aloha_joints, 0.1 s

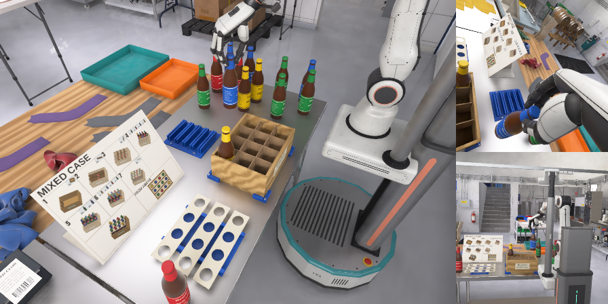R joints -7 2 100 12 59 -66, 600 166 350, 0 -1 -100, 71 70 -1, 21, tips 22 47 175, 34 89 177, 9 89 178, -15 61 80, -31 59 72. Torso joints 521. Base. Camera 137 1034 859, 34 -61 -71, -88 -48 0
[-0.127, 0.042, 1.747, 0.210, 1.025, -1.149, 0.15, 0.022, 0.047, 0.175, 0.034, 0.089, 0.177, 0.009, 0.089, 0.178, -0.015, 0.061, 0.080, -0.031, 0.059, 0.072, 0.521, 0.000, 0.000, 0.000]

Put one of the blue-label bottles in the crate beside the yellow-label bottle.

[-0.225, -0.019, 1.803, 0.188, 0.980, -1.034, 0.04, 0.024, 0.075, 0.165, 0.031, 0.076, 0.173, 0.008, 0.074, 0.171, -0.015, 0.061, 0.079, -0.030, 0.059, 0.073, 0.522, 0.000, 0.000, 0.000]
